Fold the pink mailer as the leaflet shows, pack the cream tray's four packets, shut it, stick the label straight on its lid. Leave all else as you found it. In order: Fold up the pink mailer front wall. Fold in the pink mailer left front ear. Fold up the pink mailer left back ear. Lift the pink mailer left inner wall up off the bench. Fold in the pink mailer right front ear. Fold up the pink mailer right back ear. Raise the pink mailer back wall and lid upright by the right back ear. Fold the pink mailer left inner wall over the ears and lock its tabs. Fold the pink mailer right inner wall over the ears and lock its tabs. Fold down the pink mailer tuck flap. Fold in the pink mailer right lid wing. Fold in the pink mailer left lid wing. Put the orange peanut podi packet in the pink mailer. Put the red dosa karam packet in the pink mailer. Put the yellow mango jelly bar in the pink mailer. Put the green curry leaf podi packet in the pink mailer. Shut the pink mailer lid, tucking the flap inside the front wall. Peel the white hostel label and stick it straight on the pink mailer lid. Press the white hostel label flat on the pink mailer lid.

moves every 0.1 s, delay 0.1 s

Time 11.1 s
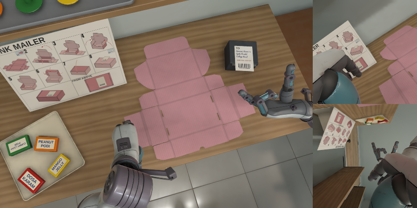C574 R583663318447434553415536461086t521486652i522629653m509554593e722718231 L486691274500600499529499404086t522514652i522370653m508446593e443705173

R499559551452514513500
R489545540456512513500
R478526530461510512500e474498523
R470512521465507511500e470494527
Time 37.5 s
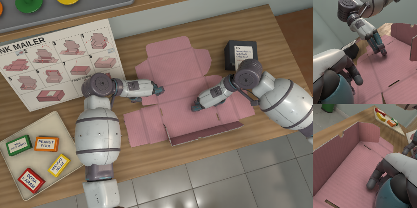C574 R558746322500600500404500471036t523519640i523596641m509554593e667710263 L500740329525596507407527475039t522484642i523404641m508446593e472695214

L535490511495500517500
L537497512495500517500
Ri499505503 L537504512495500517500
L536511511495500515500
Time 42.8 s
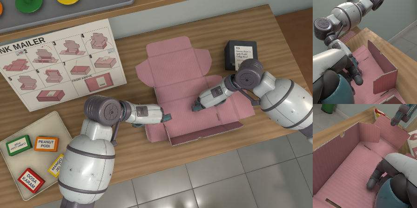C574 R558746322499600500404499471036t523519640i523597641m509554593e667710263 L504722299509600502402509482033t522478638i523404641m508446593e449690192

L551493511499512511500t501500501e528485537
L540506509499509507500t500500501e523495527
Ri499507504 L526515506499506502500t500500501e515503515
L514518503500504499500t500500501
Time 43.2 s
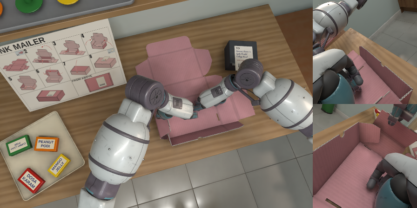C574 R558746322499600500404499471036t523520640i523597641m509554593e667710263 L524718303493600500400493499034t522479639i523404641m508446593e460684206

L504512503500502497500
L482505499500496496500
L458500495500489495500t501500500
L438506491501484494500e467507461
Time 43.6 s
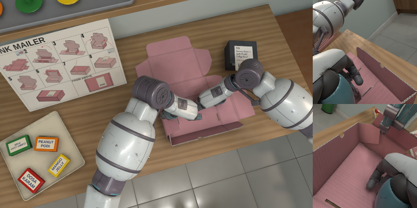C574 R558746322499600500404499471036t523519640i523597642m509554593e667710263 L525723303495600500400495500035t523480640i523404641m508446593e461687206

L433515490501483492500e467510456
Ri499507503 L443509491501487492500e474508462
L460496493501492493500e483502474
L477482496t500501500
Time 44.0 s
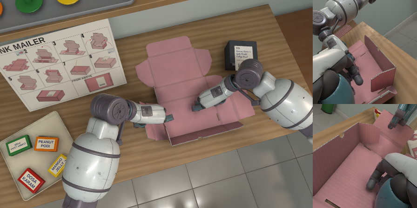C574 R558746322499600500404499471035t523519640i523596642m509554593e667710263 L500726298505600501403505478035t523480640i523404641m508446593e448690190

L487478498500499499500
L495485501
Ri499508502 L498497502
hold
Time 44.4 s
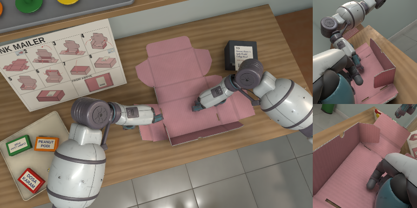C574 R558746322499600500404499471036t523519640i523597642m509554593e667710263 L494717296509600503404509475036t523480640i523404641m508446593e445688186

hold
hold
Ri499507503
R502499500t500500501 L510500509
R505473500 L528496522
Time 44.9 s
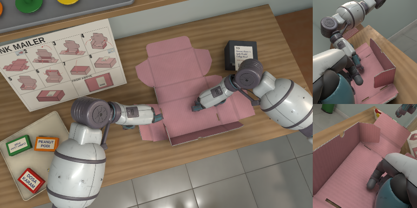C574 R558746322499600500404499471036t523520639i523597641m509554593e667710263 L494718297508600502403509475036t523480640i523404641m508446593e445688186

R513451498e513476507 L544494530500497501500e519495530
R527440495501501499500i500495499e526472504 L551493528499492502500e518493527
R535451487501508502500i501493498 L552496519499486503500e513495518
R535465481501518507500i501494498 L551498513499479503500e506495509
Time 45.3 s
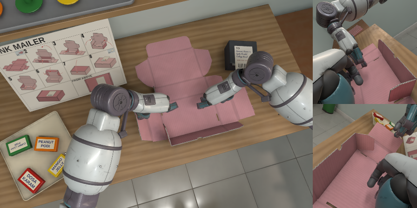C574 R564730321502600501404502472039t523519640i522603644m509554593e673702265 L509716307507600501405507470036t523480640i523404641m508446593e452686197

R530483477501526510500 L547506508499474504500e502496504
R523495476502529511500 L545514506498473504500e503498504
R518500476502530511500 L536527505499478503500e504503504
R516502476502530512500 L521544503500486502500e504514501
